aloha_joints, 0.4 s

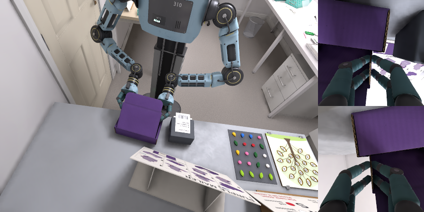R joints 11 35 -69 109 -53 -61 9, 461 -79 883, 95 10 -29, -6 99 13, 0, tips 18 -7 130, 19 7 131, -19 9 129, -19 -5 129. L joints 22 37 -83 111 -48 -78 17, 446 110 881, 95 5 -30, -9 99 -12, 0, tips 19 6 130, 19 -6 130, -19 -7 131, -19 5 130. Torso joints 768. Base. Camera 880 176 1582, -58 -11 -81, -32 94 10
[0.385, 0.652, -1.456, 1.932, -0.838, -1.357, 0.299, 0.00, 0.019, 0.006, 0.130, 0.019, -0.006, 0.130, -0.019, -0.007, 0.131, -0.019, 0.005, 0.130, 0.201, 0.605, -1.210, 1.906, -0.922, -1.060, 0.162, 0.00, 0.018, -0.007, 0.130, 0.019, 0.007, 0.131, -0.019, 0.009, 0.129, -0.019, -0.005, 0.129, 0.768, 0.000, 0.000, 0.000]

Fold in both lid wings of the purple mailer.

[0.384, 0.652, -1.455, 1.933, -0.837, -1.358, 0.300, 0.00, 0.018, -0.014, 0.119, 0.019, 0.024, 0.109, -0.019, 0.026, 0.106, -0.019, -0.022, 0.111, 0.201, 0.604, -1.209, 1.906, -0.916, -1.060, 0.157, 0.15, 0.018, -0.018, 0.130, 0.019, 0.017, 0.131, -0.019, 0.019, 0.131, -0.019, -0.016, 0.130, 0.768, 0.000, 0.000, 0.000]
